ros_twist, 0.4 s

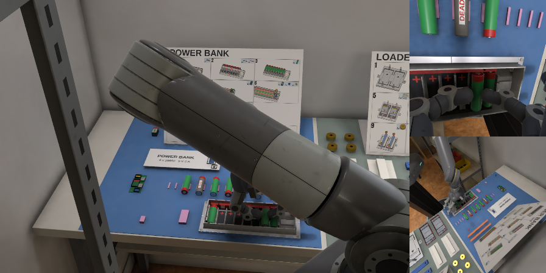R 456 -150 23, -16 -16 -97, -70 -68 23, 11, tips 0 -19 158, 30 108 169, 0 15 160, -30 108 169. Base. Camera -150 449 860, 67 -47 -57, -60 -79 -5

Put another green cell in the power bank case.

twist: {linear: {x: 0.033, y: 0.013, z: 0.054}, angular: {x: 0.00, y: 0.00, z: 0.00}}
gripper: {position: 0.017}
thumb: {thumb_x: 0.000, thumb_y: -0.013, thumb_z: 0.003}
index: {index_x: 0.000, index_y: 0.013, index_z: -0.008}
middle: {middle_x: 0.000, middle_y: 0.013, middle_z: 0.003}
ring: {ring_x: 0.000, ring_y: 0.011, ring_z: -0.008}
cmd_vel: {linear: {x: 0.000, y: 0.000}, angular: {z: 0.000}}
